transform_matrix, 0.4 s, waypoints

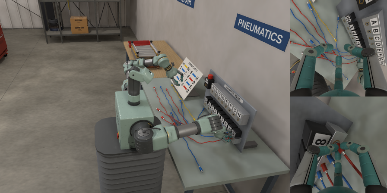R 698 19 91, 80 -1 -60, -60 1 -80, 8, tips 0 -9 142, 12 6 144, -13 5 144. L 447 434 329, 62 0 -79, 79 0 62, 31, tips 0 24 147, 20 -12 147, -20 -11 146. Base. Camera -142 -981 1112, 19 83 -52, 98 -20 4
right matrix: -0.013 -0.601 0.799 0.698 -1.000 0.008 -0.010 0.019 -0.001 -0.799 -0.601 0.091; gripper: 0.008; thumb: 0.000 -0.009 0.142; index: 0.012 0.006 0.144; middle: -0.013 0.005 0.144
left matrix: 0.006 0.787 0.617 0.447 1.000 -0.003 -0.005 0.434 -0.002 0.617 -0.787 0.329; gripper: 0.031; thumb: 0.000 0.024 0.147; index: 0.020 -0.012 0.147; middle: -0.020 -0.011 0.146
base: 0.000 0.000 0.000

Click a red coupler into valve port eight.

right matrix: -0.012 -0.587 0.809 0.712 -1.000 0.010 -0.007 0.018 -0.004 -0.809 -0.587 0.091; gripper: 0.000; thumb: 0.000 -0.005 0.140; index: -0.012 -0.001 0.129; middle: 0.013 -0.002 0.128
left matrix: 0.004 0.790 0.614 0.448 1.000 -0.002 -0.004 0.433 -0.002 0.614 -0.790 0.329; index: 0.021 -0.012 0.147; middle: -0.021 -0.012 0.146
